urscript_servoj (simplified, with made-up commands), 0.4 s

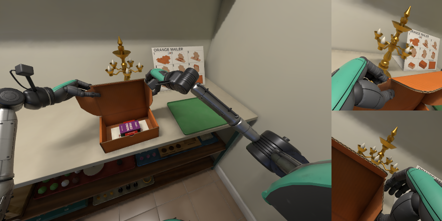R joints 47 42 -32 116 28 -58 40, 608 -130 1016, 47 23 -85, 85 14 51, 43, tips 14 17 124, 22 75 125, 4 76 125, -12 77 121, -28 79 109. L joints 42 13 -3 91 63 -70 25, 622 93 1011, -1 -87 -49, -99 7 -11, 0, tips 17 -41 124, 20 -54 125, 4 -51 125, -12 -47 122, -27 -49 109. Torso joints 229. Base. Head -19 33. Camera 146 -29 1288, 70 -28 -65, -33 -94 5
right: servoj([0.8116, 0.7282, -0.5601, 2.0190, 0.4852, -1.0186, 0.6957])
right: rq_move(139)
right: set_thumb([0.014, 0.017, 0.124])
right: set_index([0.022, 0.075, 0.125])
right: set_middle([0.004, 0.076, 0.125])
right: set_ring([-0.012, 0.077, 0.121])
right: set_little([-0.028, 0.079, 0.109])
left: servoj([0.7275, 0.2308, -0.0478, 1.5850, 1.1059, -1.2158, 0.4311])
left: rq_move(255)
left: set_thumb([0.017, -0.041, 0.124])
left: set_index([0.020, -0.054, 0.125])
left: set_middle([0.004, -0.051, 0.125])
left: set_ring([-0.012, -0.047, 0.122])
left: set_little([-0.027, -0.049, 0.109])
set_torso([0.229])
set_base([0.000, 0.000, 0.0000])
set_head([-0.3379, 0.5799])

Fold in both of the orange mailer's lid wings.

right: servoj([0.7840, 0.7123, -0.5522, 2.0176, 0.4188, -0.9862, 0.7319])
right: set_thumb([0.015, 0.017, 0.124])
right: set_index([0.021, 0.076, 0.125])
right: set_ring([-0.012, 0.078, 0.121])
left: servoj([0.7298, 0.2300, -0.0509, 1.5887, 1.1015, -1.2210, 0.4426])
left: set_thumb([0.016, -0.041, 0.124])
left: set_little([-0.028, -0.049, 0.109])
set_base([0.000, 0.000, 0.0005])
